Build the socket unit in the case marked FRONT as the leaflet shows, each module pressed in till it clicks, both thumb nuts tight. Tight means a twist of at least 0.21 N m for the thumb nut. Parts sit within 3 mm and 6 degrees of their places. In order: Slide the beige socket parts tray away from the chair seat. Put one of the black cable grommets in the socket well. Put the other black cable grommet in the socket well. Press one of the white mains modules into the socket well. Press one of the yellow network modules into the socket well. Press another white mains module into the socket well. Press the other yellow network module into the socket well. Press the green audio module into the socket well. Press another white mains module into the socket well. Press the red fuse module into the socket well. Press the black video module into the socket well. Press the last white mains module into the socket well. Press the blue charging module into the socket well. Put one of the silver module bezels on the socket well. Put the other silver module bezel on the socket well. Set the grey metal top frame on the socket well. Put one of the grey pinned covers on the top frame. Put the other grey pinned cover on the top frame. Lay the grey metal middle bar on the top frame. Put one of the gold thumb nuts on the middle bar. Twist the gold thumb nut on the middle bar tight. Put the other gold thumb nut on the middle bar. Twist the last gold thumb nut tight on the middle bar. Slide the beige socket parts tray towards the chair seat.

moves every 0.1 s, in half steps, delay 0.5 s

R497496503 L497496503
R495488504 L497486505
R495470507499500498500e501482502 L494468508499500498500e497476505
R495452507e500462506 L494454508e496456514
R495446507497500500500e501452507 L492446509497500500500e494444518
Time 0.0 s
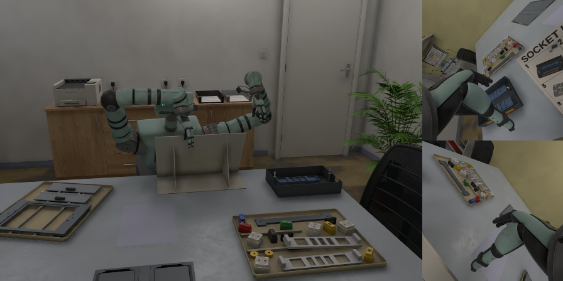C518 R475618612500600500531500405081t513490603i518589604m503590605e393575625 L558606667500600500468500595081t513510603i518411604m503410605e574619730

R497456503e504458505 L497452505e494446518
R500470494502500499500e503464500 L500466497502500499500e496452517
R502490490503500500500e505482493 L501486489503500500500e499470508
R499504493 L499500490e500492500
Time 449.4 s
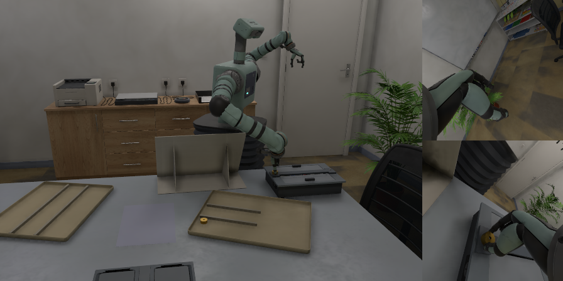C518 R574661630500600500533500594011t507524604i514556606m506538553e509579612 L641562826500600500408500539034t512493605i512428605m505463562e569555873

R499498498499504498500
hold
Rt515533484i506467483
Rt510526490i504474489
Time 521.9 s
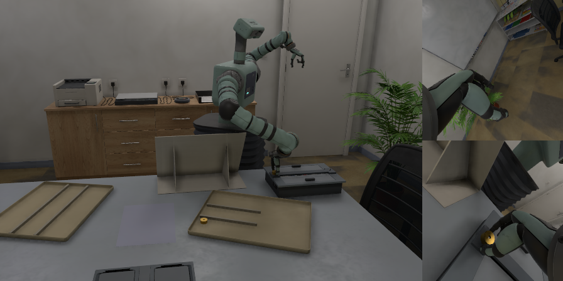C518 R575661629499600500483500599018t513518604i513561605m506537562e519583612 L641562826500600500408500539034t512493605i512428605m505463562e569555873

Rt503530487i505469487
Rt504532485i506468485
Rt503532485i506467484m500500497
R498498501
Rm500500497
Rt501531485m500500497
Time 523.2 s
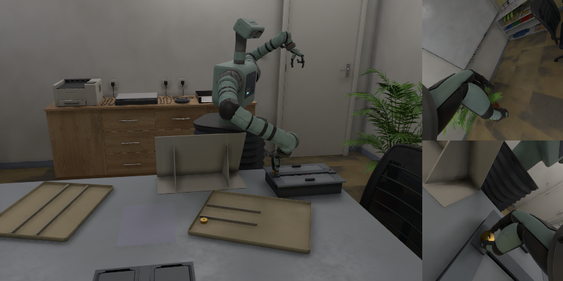C518 R575661629500600500483500599010t515524604i513557605m506537556e519583612 L641562826500600500408500539034t512493605i512428605m505463562e569555873

R497498500502532499500
R497498500502530499500
R498498501500528500500t510531486i504469485
R500498500500524500500
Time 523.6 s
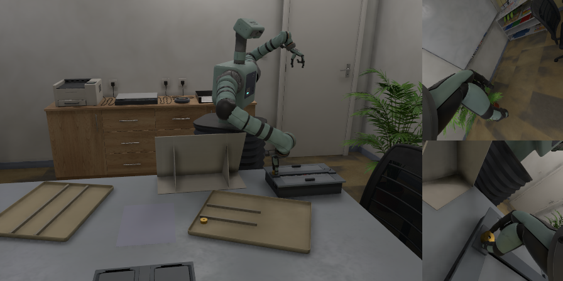C518 R575661629500600500501500600010t512524604i514556605m506537554e515583612 L641562826500600500408500539034t512493605i512428605m505463562e569555873

R499498498499518498500t513532486
R499498498499510498500
R499498498500504500500t514532485
hold
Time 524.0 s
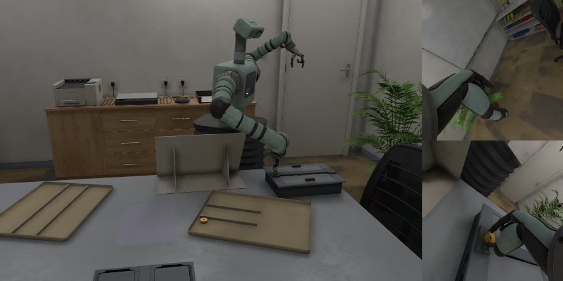C518 R574661629500600501526499597010t506525603i515556605m506538552e509582613 L641562826500600500408500539034t512493605i512428605m505463562e569555873

Rt515532485
hold
Rt516532485
hold
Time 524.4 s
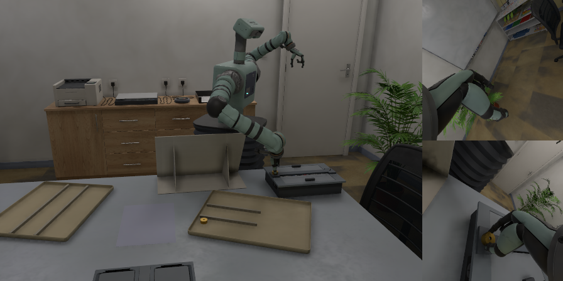C518 R574661629500600500538500592009t505525603i514555605m506538552e506581613 L641562826500600500408500539034t512493605i512428605m505463562e569555873

hold
Rt516532484
hold
hold
hold
hold
Rt515533484i504470486
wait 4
Rt515533483
hold
hold
hold
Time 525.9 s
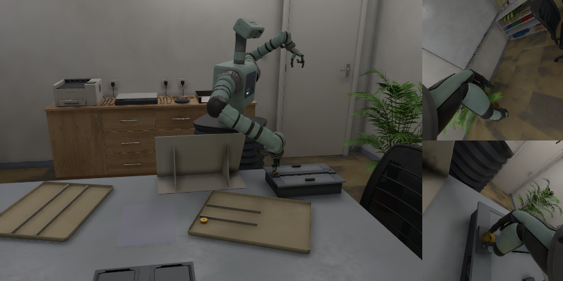C518 R574661629500600500538500592010t511524604i514556605m506538552e506581613 L641562826500600500408500539034t512493605i512428605m505463562e569555873

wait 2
Rt508518494i501484494
R500496500t499500500i500499500
Rt500499500i500501500
Rt500499500i500501500
Rt501499500i500502500
Rt501498500i500502500
Rt502491500i500508500m500499504
Rt501492500i499507500m500498506
Rt501494500i499505500m500498506
Rt500498500i499500500m499500506
R496494498
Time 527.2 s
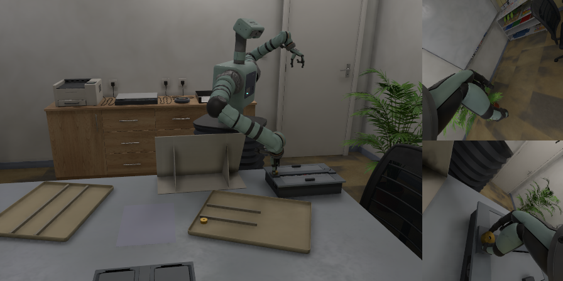C518 R574661629500600500539500592015t511521604i514559605m506538552e506580613 L641562826500600500408500539034t512493605i512428605m505463562e569555873

R488478492500496500500m500501503
R479466481500488500500m500500502
R462472464500468500500
R446486452500448500500
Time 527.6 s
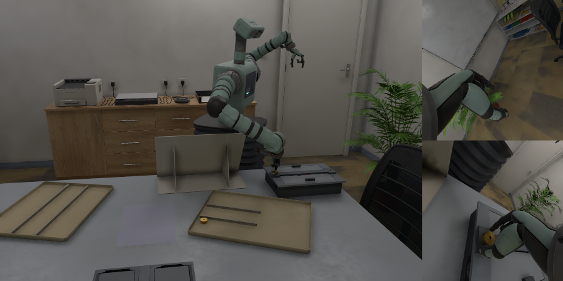C518 R574661629500600500539500592024t513514604i513566605m506536558e506580613 L641562826500600500408500539034t512493605i512428605m505463562e569555873

R435496442500440500500
R431498435500438500500
R429498432498436501500
R427498433498436501500
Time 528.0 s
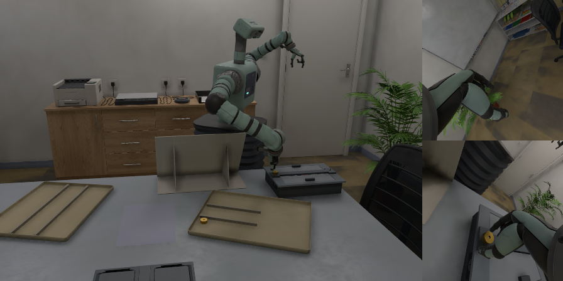C518 R571656626500600500532500595024t513514604i513564605m505537562e505577613 L641562826500600500408500539034t512493605i512428605m505463562e569555873

R426498435498436501500
R427498436497436503500
R427498433497436503500
R427498433498438501500
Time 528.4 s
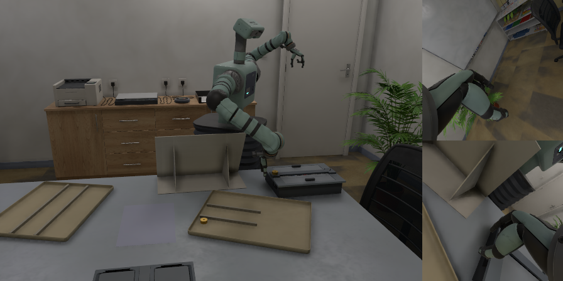C518 R557656613501600501488500599024t513514604i513564605m505536562e506573612 L641562826500600500408500539034t512493605i512428605m505463562e569555873

R427498433498436501500
R427496433497436503500
R427496433497436503500
R427498433498436501500
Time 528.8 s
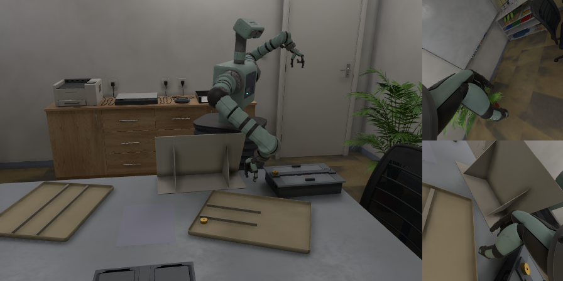C518 R541656599501600500443500582024t513514604i513564605m505536562e507570612 L641562826500600500408500539034t512493605i512428605m505463562e569555873

R429498435498436501500
R427498436498436501500
R427498433497436500500
R427496433497436500500
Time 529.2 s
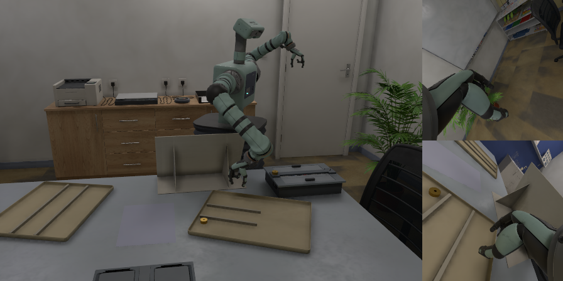C518 R525656584501600500412500547024t513514604i513564605m505536562e506566612 L641562826500600500408500539034t512493605i512428605m505463562e569555873

R430496436497436500500
R438500443497440500500
R452508457498456501500
R465516472498474501500
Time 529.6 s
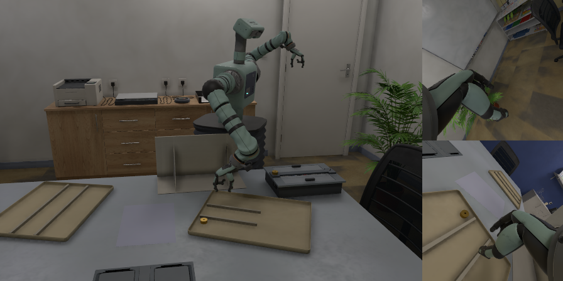C518 R509656570500600501400500502024t513514604i513564605m505536562e502563613 L641562826500600500408500539034t512493605i512428605m505463562e569555873

R481512484499488498500
hold
R500498500
hold
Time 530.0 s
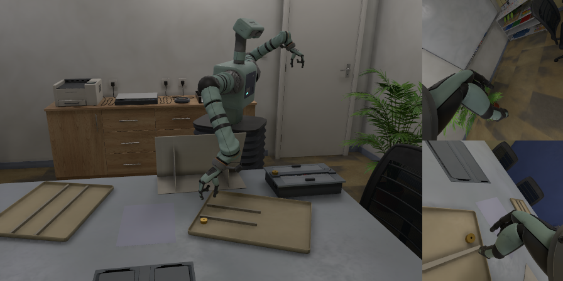C518 R495656557500600500409500459024t513514604i513564605m505536562e498559614 L641562826500600500408500539034t512493605i512428605m505463562e569555873

R501502502
R501534502
R501566502
R500572500
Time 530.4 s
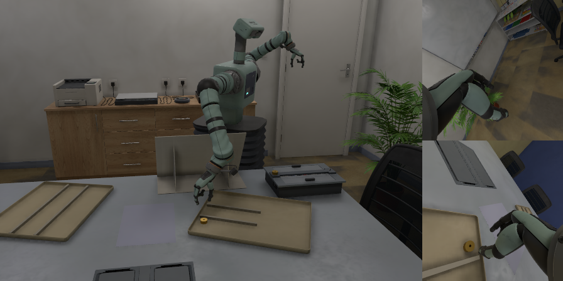C518 R492659554500600500413500451024t513514604i513564605m505536562e497561615 L641562826500600500408500539034t512493605i512428605m505463562e569555873

R500564500
R500552503
R500540503
R501520502
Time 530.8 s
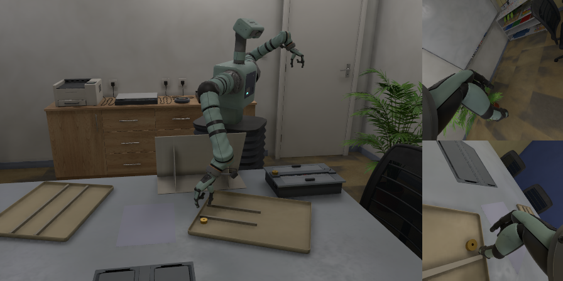C518 R492664554500600500413500451024t513514604i513564605m505536562e497564614 L641562826500600500408500539034t512493605i512428605m505463562e569555873

hold
hold
hold
R498498501t500505500i500495500
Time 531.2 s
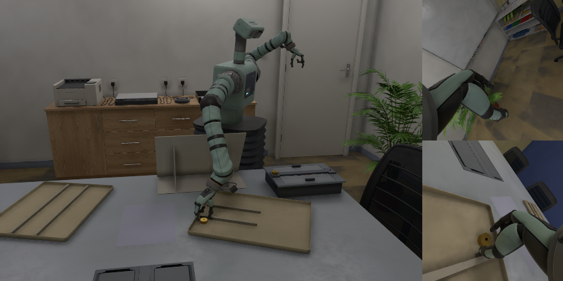C518 R492678554500600501413500451024t513514604i513564605m505536562e500578614 L641561826500600500408500539034t512493605i512428605m505463562e569555873

hold
R498500501t500505500i500495500
Rt500504500i500494500
Rt500504500i500494500
Rt500504500i500494500
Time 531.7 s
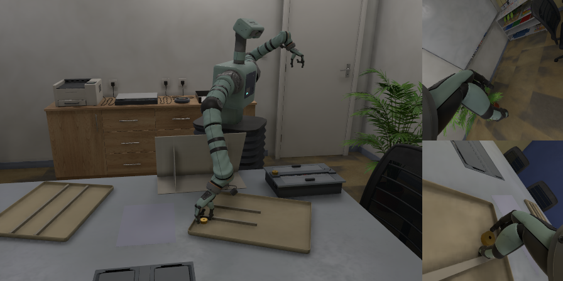C518 R492680554500600500413500451024t513514604i513564605m505536562e500581615 L641562826500600500408500539034t512493605i512428605m505463562e569555873

R501500502t500504500i500492499
Rt500504500i500491499
Rt500501500i500495499
R501496502t500506498i501490497m500500499
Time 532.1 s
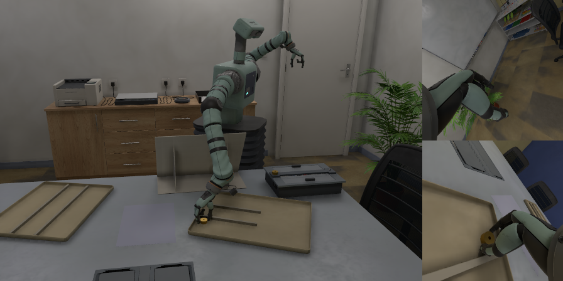C518 R492680554500600500413500451017t513519604i513561606m505536562e500582615 L641562826500600500408500539034t512493605i512428605m505463562e569555873

R501470502t501513496i503485495m500500497
R501436502t501518495i503482495
R504404505t501518495i502484496m500500497
R512386508500504500500m500500497
